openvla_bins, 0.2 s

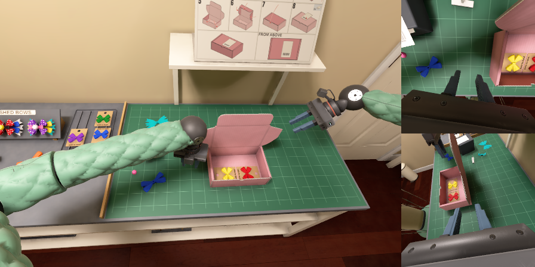R 369 -30 791, -76 45 47, -7 -78 62, 33. L -40 114 759, -7 59 80, 99 16 -3, 36. Base. Camera 796, 7 -59 -80

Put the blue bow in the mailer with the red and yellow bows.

128 128 128 128 128 128 75 87 118 133 126 146 152 83 128 128 128
